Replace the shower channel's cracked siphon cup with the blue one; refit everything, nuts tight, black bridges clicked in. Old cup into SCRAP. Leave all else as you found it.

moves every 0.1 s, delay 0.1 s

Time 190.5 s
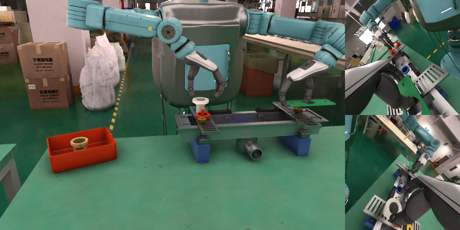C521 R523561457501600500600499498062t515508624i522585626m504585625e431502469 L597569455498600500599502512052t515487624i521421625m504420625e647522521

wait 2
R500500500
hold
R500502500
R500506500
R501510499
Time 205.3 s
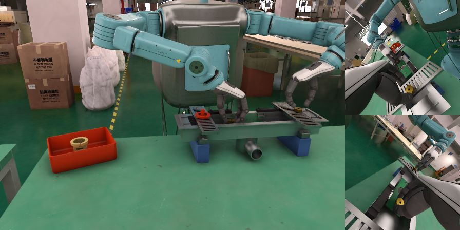C521 R546581449506600500599494512018t516529625i521563625m504562625e453514458 L601569456495600499599505512034t515477624i521429625m504429625e649522523

R501500501t499509497
R501500502
R500500502
hold
R499499501t501511497m500496498
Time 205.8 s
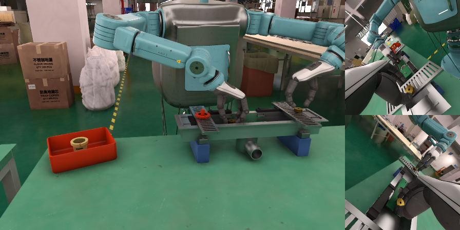C521 R546582450506600500599494512018t515529624i521562625m504562625e453514458 L601569456495600499599505512034t515477624i521429625m504429625e649522523

R499499500
R499500499
hold
R500503500
R501505500
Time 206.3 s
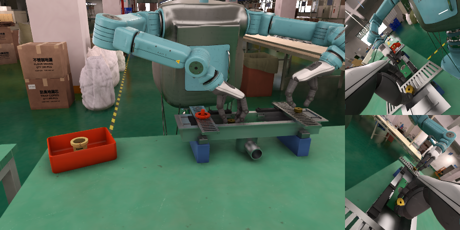C521 R546581449506600501599494512018t515529624i521563625m504562625e453514458 L601569456495600499599505512034t515477624i521429625m504429625e649522523

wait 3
R500501500t501505499i500497499m500498499
Rt501500500i500499500m500499500
Rt500499500i500501500m500501500
Rt500499500i500502500m500502500
Rt500498500i500503500m500503500
R501500500t500497500i500503500m500503500
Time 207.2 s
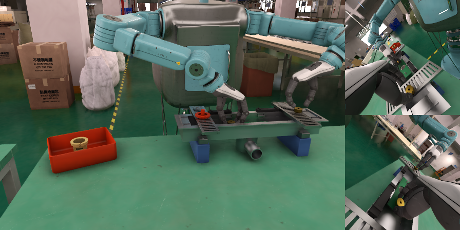C521 R546583449506600500599494512022t515527624i521564625m504564625e453515458 L601569456495600499599505512034t515477624i521429625m504429625e649522523

R505500500500500503500t500494500i500505500m500507500
R509500500500500506500t500496500i500505500
R510500506500500505500t500498500
R510499511
R514499511e513493498
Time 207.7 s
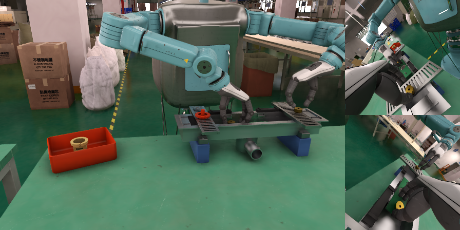C521 R549583451500600500599500512038t514518625i521571625m504571625e458513457 L601569456495600499599505512034t515477624i521429625m504429625e649522523

R518499505t501507499
R518499496499500500500t499508499
R513500488t496509499
R504500482
R495500482t492502500
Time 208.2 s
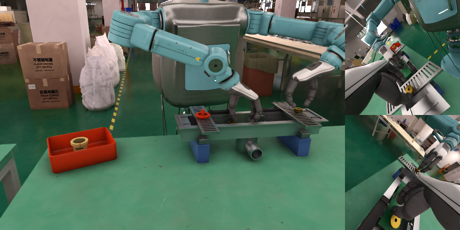C521 R556583451500600500599500512029t519527624i521571625m504571625e465512456 L601569456495600499599505512034t515477624i521429625m504429625e649522523

R487501488t494498500
R482502495t496494501
R482502504t499492501
R486502511t502490501
R495501517t505492501
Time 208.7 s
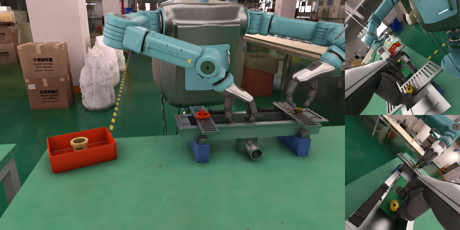C521 R550583447500600499599500512030t508525623i521571625m504571625e460514457 L601569455495600499599505512034t515477624i521429625m504429625e649522523

R504501518t508496501e503493499
R512501513t509501501
R517500506t507505500
R517500496t503509500
R513501489t499510499
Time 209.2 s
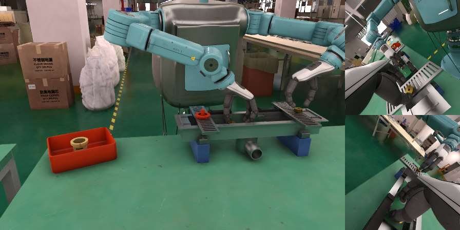C521 R554583453499600500599501512040t520515625i521571625m504571625e462511456 L601569456495600499599505512034t515477624i521429625m504429625e649522523

R504501483t495508499
R496501481
R487501487t491499500
R481502494t493494501
R481502504t495490502
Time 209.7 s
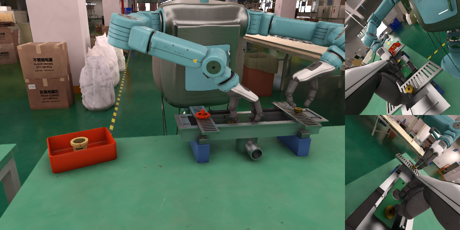C521 R554583446500600500599500512023t514533622i521571625m504571625e464514456 L601569456495600499599505512034t515477624i521429625m504429625e649522523

R484503511t499487503
R491502511t504489502e491495502
Rt507494502
Rt507497501
Rt506500500
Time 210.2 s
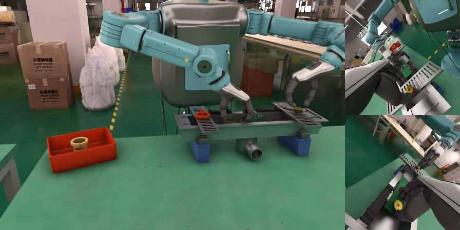C521 R549583449500600500599500512038t512518625i521571625m504571625e458513457 L601569456495600499599505512034t515477624i521429625m504429625e649522523

Rt505502500
R501500504t504503500
R504500510t502504500
R509500512
R515500508t501505499
